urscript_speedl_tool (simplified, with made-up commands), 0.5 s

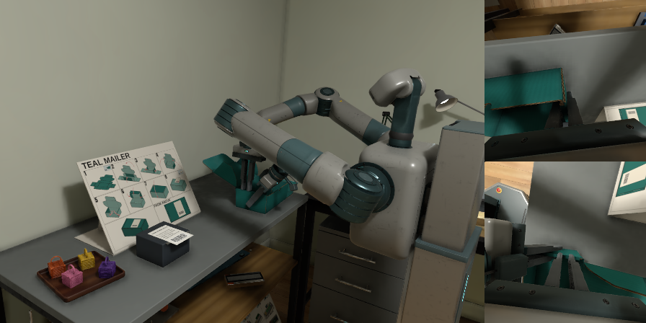R 40 496 1418, -3 100 -5, -87 -1 49, 16. L 61 558 1403, -51 81 29, -49 0 -87, 10. Camera 1369, 1 27 96, 100 -5 0

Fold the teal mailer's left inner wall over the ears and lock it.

right: speedl(in_tool([0.000, 0.000, 0.001, 0.00, 0.00, 0.00]), a=5)
right: rq_move(223)
left: speedl(in_tool([0.003, 0.001, 0.005, 0.00, 0.00, 0.00]), a=5)
left: rq_move(238)
